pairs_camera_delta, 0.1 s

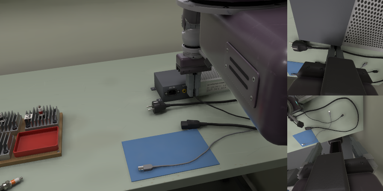R 348 -204 689, 6 87 48, 100 -9 4, 94. L 153 -13 944, 5 88 48, 98 -15 16, 8. Camera 494, -6 -87 -48

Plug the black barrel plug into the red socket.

R: position x=+0 y=+0 z=+1 | L: position x=-2 y=-5 z=+8 rotation rx=+0.5 ry=-0.1 rz=+0.0 grip=-8
